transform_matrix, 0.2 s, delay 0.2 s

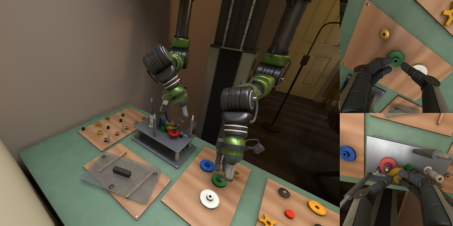R 446 -2 112, 1 -2 -100, 29 -96 2, 13, tips 0 -16 145, 12 13 146, -12 15 146. L 485 231 48, -1 0 -100, 87 49 -1, 18, tips 0 18 145, 12 -16 146, -12 -16 146. Base. Camera 853 271 459, -69 -49 -53, -61 79 6
right matrix: 0.956 0.293 0.007 0.446 0.293 -0.956 -0.019 -0.002 0.001 0.020 -1.000 0.112; gripper: 0.013; thumb: 0.000 -0.016 0.145; index: 0.012 0.013 0.146; middle: -0.012 0.015 0.146
left matrix: -0.490 0.872 -0.009 0.485 0.872 0.490 -0.003 0.231 0.002 -0.010 -1.000 0.048; gripper: 0.018; thumb: 0.000 0.018 0.145; index: 0.012 -0.016 0.146; middle: -0.012 -0.016 0.146
base: 0.000 0.000 0.000

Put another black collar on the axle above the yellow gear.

right matrix: 0.971 0.238 0.005 0.451 0.238 -0.971 -0.020 -0.013 0.000 0.021 -1.000 0.145; gripper: 0.010; thumb: 0.000 -0.014 0.145; middle: -0.012 0.014 0.146
left index: 0.012 -0.017 0.146; middle: -0.012 -0.017 0.146
